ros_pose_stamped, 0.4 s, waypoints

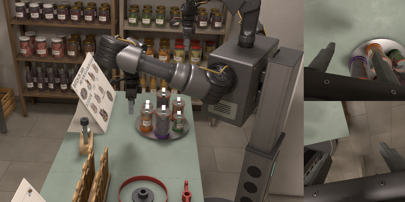R 501 -389 301, -1 0 -100, 51 -86 0, 92. L 452 216 197, -1 -1 -100, 52 -85 0, 72. Base. Camera -313 1303 993, 45 -74 -50, -84 -54 4
right_pose: {position: {x: 0.5009, y: -0.3889, z: 0.3013}, orientation: {x: -0.964, y: -0.266, z: 0.003, w: 0.000}}
right_gripper: {position: 0.0923}
left_pose: {position: {x: 0.4525, y: 0.2158, z: 0.1971}, orientation: {x: 0.962, y: 0.272, z: -0.004, w: 0.002}}
left_gripper: {position: 0.0723}
base: {forward: 0.0000, left: 0.0000, turn_left: 0.000}

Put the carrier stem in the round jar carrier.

right_pose: {position: {x: 0.5009, y: -0.3891, z: 0.3015}, orientation: {x: -0.964, y: -0.266, z: 0.003, w: 0.000}}
left_pose: {position: {x: 0.5412, y: 0.3412, z: 0.2073}, orientation: {x: 0.961, y: 0.278, z: 0.000, w: 0.003}}
base: {forward: 0.0001, left: 0.0000, turn_left: 0.000}
